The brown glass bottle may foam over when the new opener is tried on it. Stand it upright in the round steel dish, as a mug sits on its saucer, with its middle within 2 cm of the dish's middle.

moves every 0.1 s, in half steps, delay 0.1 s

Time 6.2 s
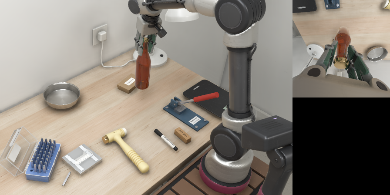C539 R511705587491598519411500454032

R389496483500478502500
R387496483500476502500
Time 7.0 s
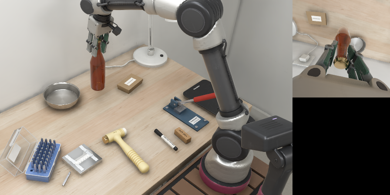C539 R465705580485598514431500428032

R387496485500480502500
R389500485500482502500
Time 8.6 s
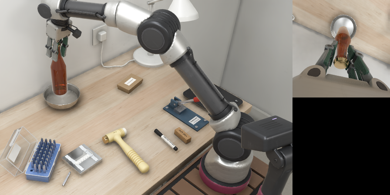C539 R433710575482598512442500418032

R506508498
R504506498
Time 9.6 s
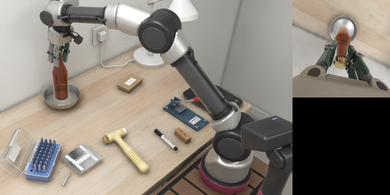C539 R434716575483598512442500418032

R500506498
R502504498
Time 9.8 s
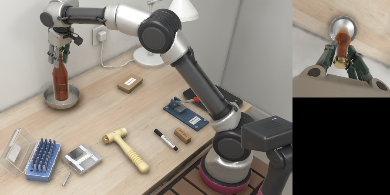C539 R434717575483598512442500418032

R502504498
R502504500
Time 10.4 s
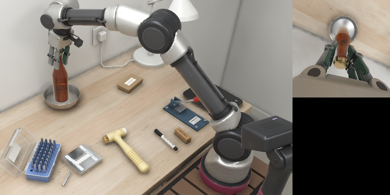C539 R434719575482598512442500418032

hold
hold
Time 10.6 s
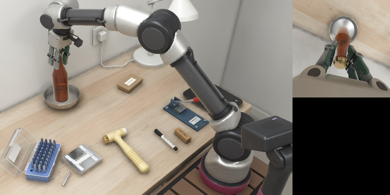C539 R434719575482598512442500418032

hold
hold
R502496498500500500532
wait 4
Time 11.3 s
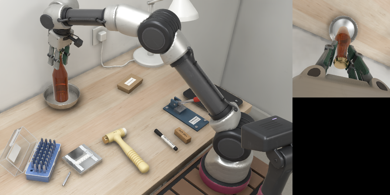C539 R434719575483598512442500418036

hold
hold
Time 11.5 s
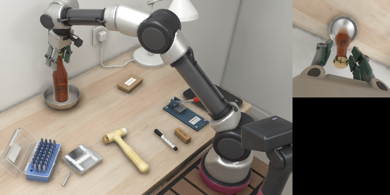C539 R434719575483598512442500418064

hold
R504490498500500500517
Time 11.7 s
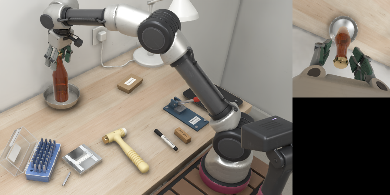C539 R434719575483598512442500418064

R506472496
R511448493
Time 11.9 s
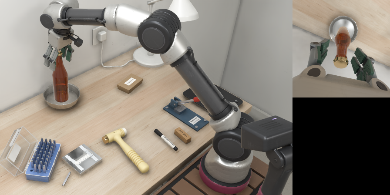C539 R434717575483598512442500418081

R515424489
R523410484
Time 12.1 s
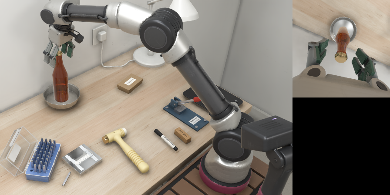C539 R436710574483598512442500418081

R538410471
R553424460
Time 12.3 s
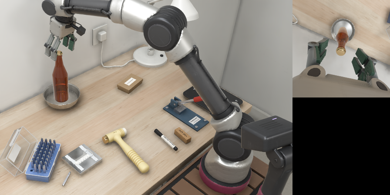C539 R439701572482598512442500418081

R566440451
R568456451
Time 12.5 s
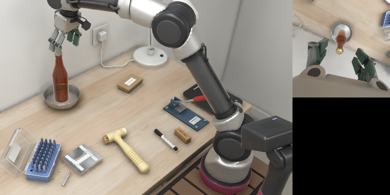C539 R445695567482598512442500418081

R555468460500500498500
R536480475
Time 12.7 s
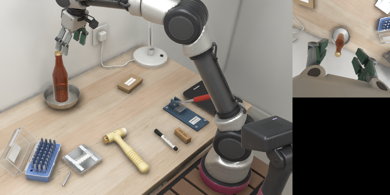C539 R450692563482598512442500418081

R517492487
hold
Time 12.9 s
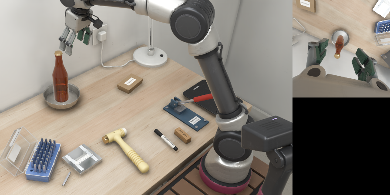C539 R453690561483598512442500418081

hold
hold
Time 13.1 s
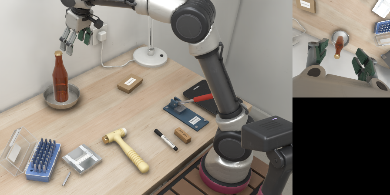C539 R453691561483598512442500418081

hold
hold
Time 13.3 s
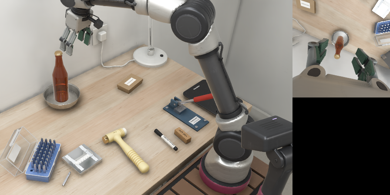C539 R453691561483598512442500418081

hold
hold
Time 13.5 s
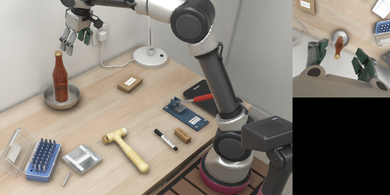C539 R453691561483598512442500418081

hold
hold
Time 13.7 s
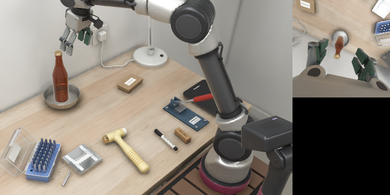C539 R453691561483598512442500418081

hold
hold
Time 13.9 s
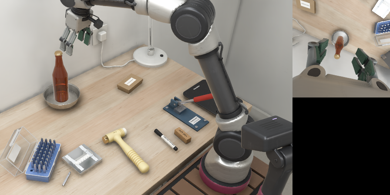C539 R453691561483598512442500418081

done
